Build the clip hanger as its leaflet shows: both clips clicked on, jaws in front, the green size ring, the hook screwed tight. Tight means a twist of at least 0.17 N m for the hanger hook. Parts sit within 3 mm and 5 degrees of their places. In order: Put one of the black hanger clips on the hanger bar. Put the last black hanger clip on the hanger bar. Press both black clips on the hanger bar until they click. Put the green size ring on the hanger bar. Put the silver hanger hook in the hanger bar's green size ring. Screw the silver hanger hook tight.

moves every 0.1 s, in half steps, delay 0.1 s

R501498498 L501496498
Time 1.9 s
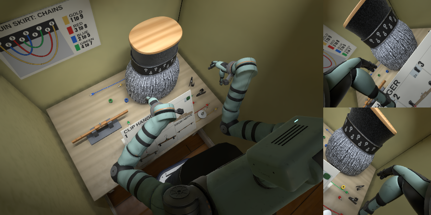C565 R584702388500600500455500589081t513490603i518589604m503589605e600718329 L510714345500600500545500411081t513510603i518411604m503410605e481709275

R502512501e533514507
R504538505498496499500t500501500e586534517
R502564511496494500500t500503501i500498501m500499500e631538528
R499584521492494497500t500516504i500489503m500493501e647524536
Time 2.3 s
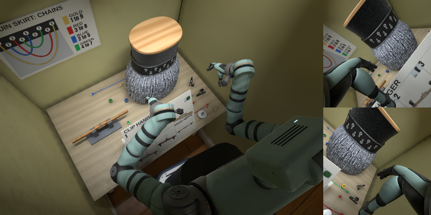C565 R583708389501600499453501589081t513490604i518589604m503589605e609722331 L510713345500600500545500411081t513510603i518411604m503410605e481709275

R496598528489492495500t500508501i500496501m500495500e622508528
R495602535489492495500i500496500m500495500e580500513
R500602538496496495500t500504499i500494499m500493500
R508600536500496496500t500508499i500490499m500489500
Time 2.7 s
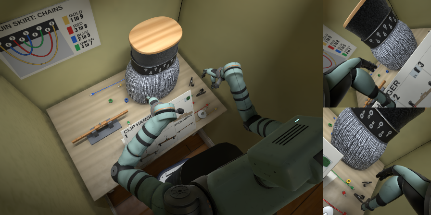C565 R582727395506600492450509586070t513500605i518582606m503584606e633725336 L510713345500600500545500411081t513510603i518411604m503410605e481709275

R515600533506494499500t500509500i500490500m500489500
R519600533508494503500t500510500i500489500m500488500
R522600533507492507500t500510500i500488500m500488500
R521602530508488510500t500509500i500490500m500489500
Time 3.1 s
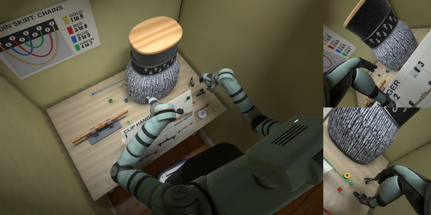C565 R585753404508600495446509584045t513511605i518568606m503569606e642725335 L510713345500600500545500411081t513510603i518411604m503410605e481709275

R519598526509488513500t500502500m500494500 L501498498
R515590521507490511500t500503500m500497500
R511574516505492508500t500506499i500495499m500497499
R507554511t501514497i500491498m500494498
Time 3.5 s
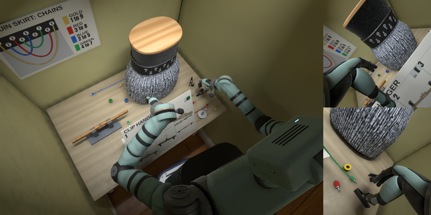C565 R589774410501600499439501579031t513517605i518560606m504561606e648725334 L510714345500600500545500411081t513510603i518411604m503410605e481709275

R504532505t500501500i500501500m500499500
R502510501m500502501
R501500498m500503501
hold
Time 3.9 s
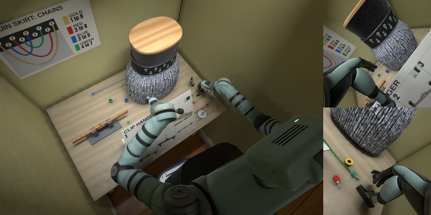C565 R589780411500600500438500579026t513521605i518559605m503559605e647725335 L510714345500600500545500411081t513510603i518411604m503410605e481709275

hold
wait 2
R499494497
hold
hold
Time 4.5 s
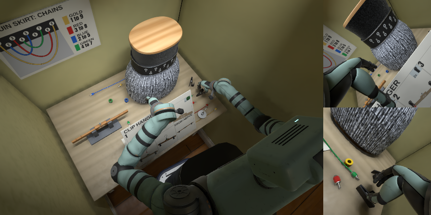C565 R589780411500600500438500579028t513519605i518560605m503560606e647725335 L510714345500600500545500411081t513510603i518411604m503410605e481709275

R501498498
R502514501
R503530502
R503534502
R503532499
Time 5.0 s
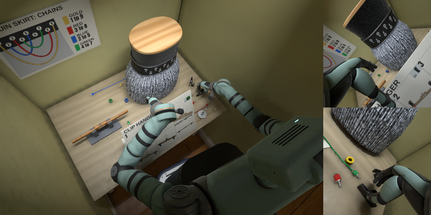C565 R590784411500600500438500579028t513519605i518560605m503560606e646725335 L510714345500600500545500411081t513510603i518411604m503410605e481709275

R499526497
R499518497
R501510498
hold
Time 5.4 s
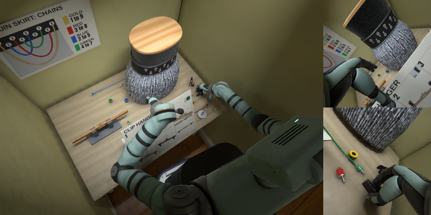C565 R590791412500600500438500579028t513519605i518560605m503560606e644724336 L510714345500600500545500411081t513510603i518411604m503410605e481709275

R499498497
R499498497t500504500i500497500m500497500
Rt500506500i500495500m500494500
Rt500506500i500495500
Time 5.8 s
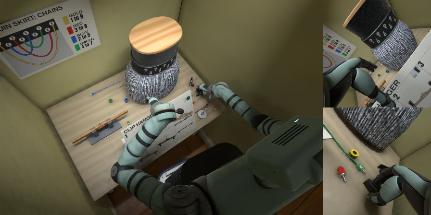C565 R590791412500600500438500579027t513520605i518559605m503559606e643724336 L510714345500600500545500411081t513510603i518411604m503410605e481709275

Rt500505500i500495500m500494500
Rt500505500i500495500m500494500
Rt500505500i500495500m500494500
Rt500505500i500494500m500494500
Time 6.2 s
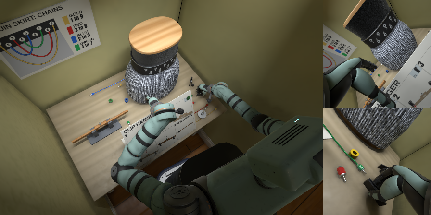C565 R590792412500600500438500579013t513527605i518553605m504552606e643724336 L510714345500600500545500411081t513510603i518411604m503410605e481709275

Rt500501500i500494500m500499500
Rt500507498i500497499m500498499
Rt501515495i499493497m500495497
Rt502522491i499489495m500493496
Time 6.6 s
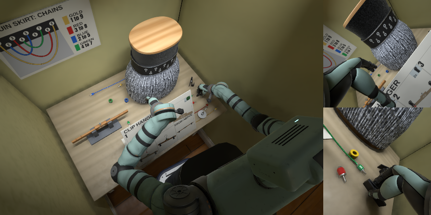C565 R590791412500600500438500579009t513528605i518549606m503549606e643724336 L510714345500600500545500411081t513510603i518411604m503410605e481709275

Rt502522491i499488495m500492496
Rt502522491i499487494m501491496
R501492498
R501484498
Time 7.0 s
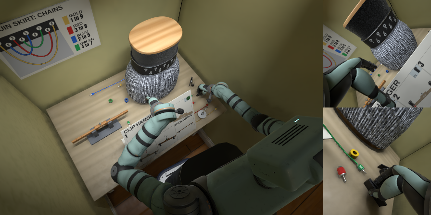C565 R590791412500600500438500579007t513530605i517549605m503549605e643724336 L510714345500600500545500411081t513510603i518411604m503410605e481709275

R501476498
R500466500
R500456500
R499454497
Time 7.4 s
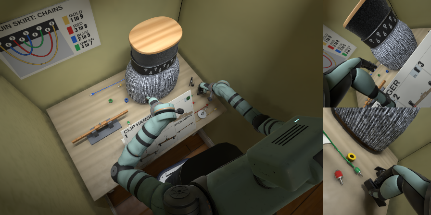C565 R590786412500600500438500579007t513530605i516549605m504549606e645724336 L510714345500600500545500411081t513510603i518411604m503410605e481709275

R499470497
R501488498
hold
hold
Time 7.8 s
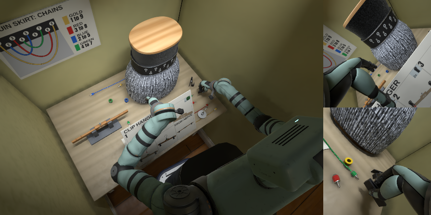C565 R590781412500600500438500579007t513530605i516549605m504549606e647724335 L510714345500600500545500411081t513510603i518411604m503410605e481709275

R496478507498500506500 L491478506509498486500
R489456510496498514500 L483460515517494473500
R472436496493494526500 L484460518525490468500
R452422482489492540500 L490468520529486466500t500498501i500502501m500503500
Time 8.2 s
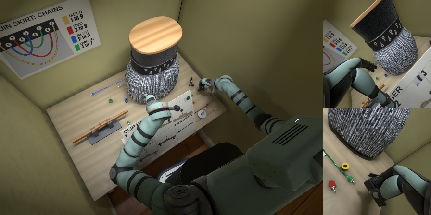C565 R589777413495600498438498578007t513530605i516549605m504549606e648723337 L509709347510599506547501412081t513510603i518411604m503410605e480709274

R443416471485492550500 L501474522530484467500t500492502i500505501
R441414465481494552500 L510478521531484470500t500498501i500502501m500502500
R444412465477496554500 L515476521532486473500t500496501i500502501m500501500
R446410466475496555500 L519472522532490473500t500487502i500507502m500505501
